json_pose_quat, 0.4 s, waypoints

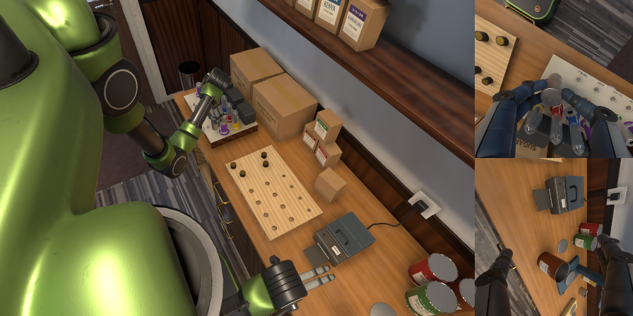R 362 -248 207, 68 -7 -73, 73 -8 68, 126, tips 0 -75 146, 12 74 147, -12 74 147. L 398 500 174, 3 -6 -100, -41 91 -7, 20, tips 0 18 144, 12 -18 146, -12 -20 146. Base. Camera 143 -291 996, 25 53 -81, 90 -44 -2
{"right": {"position": [0.362, -0.248, 0.207], "rotation": [0.270, 0.691, 0.624, 0.245], "gripper": 0.126, "thumb": [0.000, -0.075, 0.146], "index": [0.012, 0.074, 0.147], "middle": [-0.012, 0.074, 0.147]}, "left": {"position": [0.398, 0.500, 0.174], "rotation": [0.009, -0.208, 0.977, -0.033], "gripper": 0.020, "thumb": [0.000, 0.018, 0.144], "index": [0.012, -0.018, 0.146], "middle": [-0.012, -0.020, 0.146]}, "base": [0.000, 0.000, 0.000]}

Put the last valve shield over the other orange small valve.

{"right": {"position": [0.362, -0.247, 0.207]}, "left": {"position": [0.390, 0.626, 0.211], "rotation": [0.010, -0.341, 0.940, -0.026], "gripper": 0.006, "thumb": [0.000, -0.010, 0.129], "index": [0.012, 0.006, 0.135], "middle": [-0.012, 0.005, 0.135]}}
